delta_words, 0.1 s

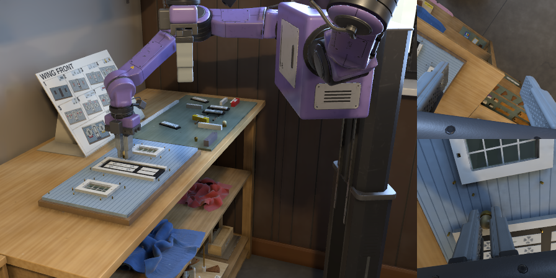R -257 551 1268, 0 100 0, 93 0 -36, 15. L -48 204 880, 0 100 0, 6 0 -100, 94. Base. Camera 600, 0 37 93, 100 1 0

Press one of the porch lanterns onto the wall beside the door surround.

R down 3 away 1 close 15 L right 0 B500500500
